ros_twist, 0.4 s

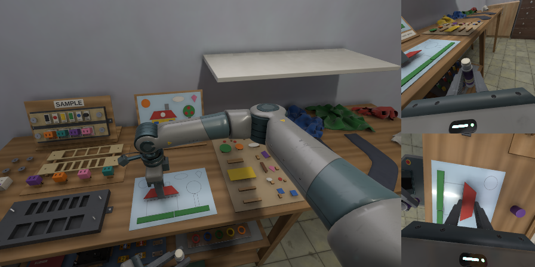R 534 52 827, 0 0 -100, 100 -2 0, 37. L 320 2 775, 42 -80 -42, -88 -47 0, 27. Base. Head -12 39. Camera 139 -16 1405, 76 -16 -63, -21 -98 0

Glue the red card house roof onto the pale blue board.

right_twist: {linear: {x: -0.001, y: 0.000, z: -0.020}, angular: {x: 0.00, y: 0.00, z: 0.00}}
right_gripper: {position: 0.029}
left_twist: {linear: {x: 0.000, y: 0.000, z: 0.000}, angular: {x: 0.00, y: 0.00, z: 0.00}}
left_gripper: {position: 0.000}
cmd_vel: {linear: {x: 0.000, y: 0.000}, angular: {z: 0.000}}
head: {pan: 0.00, tilt: 0.00}
